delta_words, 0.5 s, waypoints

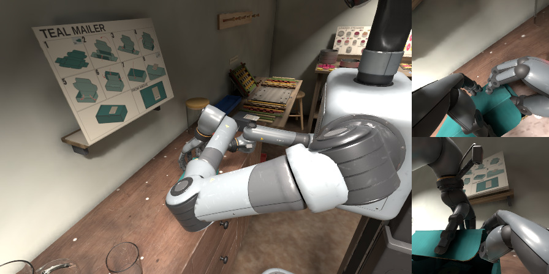R -35 526 768, -70 42 -57, -66 -67 33, 2, tips 18 39 122, 24 56 124, 6 59 124, -14 62 121. L -46 529 722, 20 98 -7, 93 -21 -30, 90, tips 16 11 122, 28 -94 127, 6 -96 125, -17 -98 121. Base. Camera 626, -2 49 87, 100 4 0

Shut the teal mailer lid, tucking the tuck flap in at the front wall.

R left 2 up 2 tipaway 0 close 2t508531483i500495497m500494497r500493497 L left 7 down 11 tipleft 1 close 14t500489503i500496500m500501500r500505500 B500500500
